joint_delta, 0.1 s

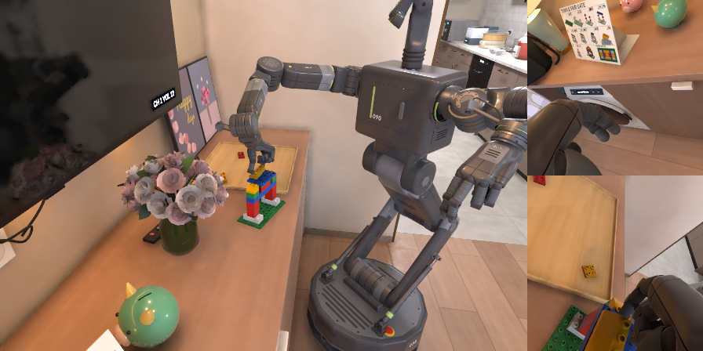R joints 101 23 -115 74 -64 106 17, 457 -199 171, 1 1 -100, -88 -48 -1, 36, tips 15 11 112, 15 80 113, 7 43 69, -10 40 61, -21 40 55. L joints 44 109 -30 124 93 -59 28, 360 420 326, 0 -1 -100, -100 0 0, 77, tips 15 0 124, 24 -93 126, 6 -93 125, -10 -40 66, -21 -39 60. Torso joints 298. Base. Camera 983 671 692, -47 -75 -47, -84 54 0

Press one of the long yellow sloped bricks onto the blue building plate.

R502500501501501502501485t502527492i503477493m500500498r500500498l500500499 L500500500500500500500499t500500500i500499500m500500500r500500499l500500500 B500500500
